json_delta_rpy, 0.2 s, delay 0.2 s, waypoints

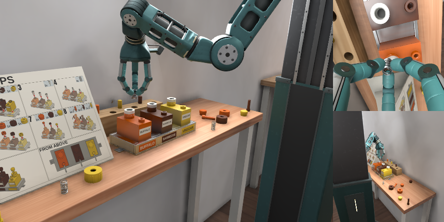R 374 -298 169, -1 0 -100, 48 88 0, 10, tips 0 -14 151, 11 6 152, -11 6 151. Base. Camera 826 513 397, -55 -78 -30, -82 57 4

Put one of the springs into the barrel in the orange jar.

{"arm": {"position": {"x": 24.5, "y": 9.9, "z": -20.1}, "rotation": {"roll": 0.3, "pitch": -0.1, "yaw": 0.2}, "grip": 0.00, "thumb": {"thumb_x": 0.0, "thumb_y": 9.0, "thumb_z": -4.6}, "index": {"index_x": -11.0, "index_y": -7.0, "index_z": -6.2}, "middle": {"middle_x": 10.0, "middle_y": -8.0, "middle_z": -6.7}}}
